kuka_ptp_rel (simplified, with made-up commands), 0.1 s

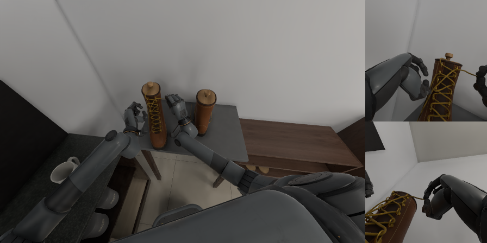R joints 12 18 -34 88 31 53 -13, 623 -76 238, 89 40 21, -18 -11 98, 0, tips 18 41 107, 24 51 109, 6 45 65, -13 42 58. L joints 17 40 -36 117 145 43 -56, 616 55 190, 72 -58 -37, -68 -52 -52, 1, tips 17 -33 107, 25 -59 109, 6 -44 75, -13 -40 66. Torso joints 634. Base. Camera 125 -21 629, 62 -17 -76, -27 -96 0

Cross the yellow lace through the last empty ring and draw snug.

L: PTP_REL {A1 0.95, A2 1.43, A3 0.13, A4 -1.33, A5 4.26, A6 -2.64, A7 1.30}
